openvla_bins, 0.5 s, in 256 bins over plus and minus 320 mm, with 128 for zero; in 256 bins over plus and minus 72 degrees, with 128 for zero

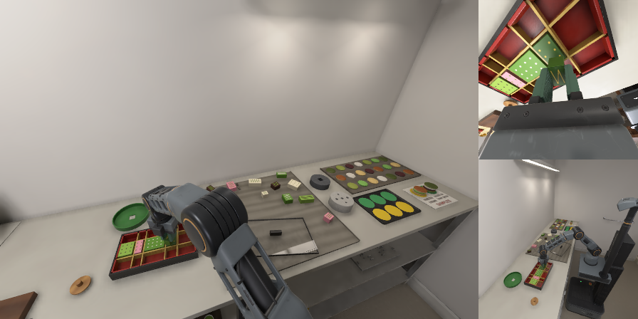R -271 289 688, 0 85 52, 98 10 -16, 24. Base. Head -18 31. Camera 691, 0 -86 -51

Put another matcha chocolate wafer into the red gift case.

92 141 109 129 93 106 59 128 128 128 128 128
